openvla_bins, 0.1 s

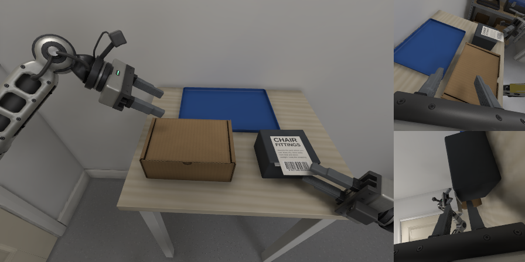R 255 95 409, -81 -42 40, 0 69 72, 30. L -94 -70 451, 78 33 53, 16 72 -67, 64. Base. Head 2 46. Camera 436, 0 -69 -72

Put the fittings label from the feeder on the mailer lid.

128 128 128 128 128 128 0 128 128 128 128 128 128 56 128 128 128 128 128
